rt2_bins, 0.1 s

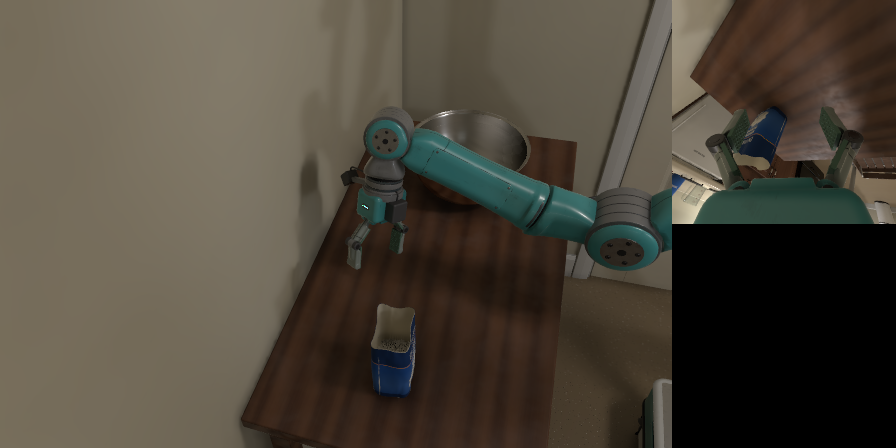R 1047 49 881, 4 32 -95, -54 -79 -29, 88. Camera 822 757 1709, 27 -66 -70, -95 -31 -7

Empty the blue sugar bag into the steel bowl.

0 127 136 133 135 133 117 21
